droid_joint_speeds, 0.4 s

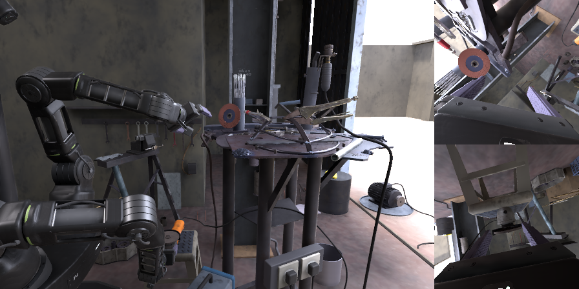R joints -14 93 12 93 -65 -43 -15, 340 321 376, 2 95 -30, -100 2 0, 79. L joints -101 42 -95 114 -57 63 135, 480 317 915, 35 89 -29, -83 15 -54, 110. Torso joints 218. Camera 535 -714 1059, 3 98 -22, 100 -3 0

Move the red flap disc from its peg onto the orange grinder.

[0.00, 0.00, 0.00, 0.00, 0.00, 0.00, 0.00, 0.28, 0.48, -0.07, 0.26, -0.45, -0.17, -0.42, 0.01, 0.00, 0.002]
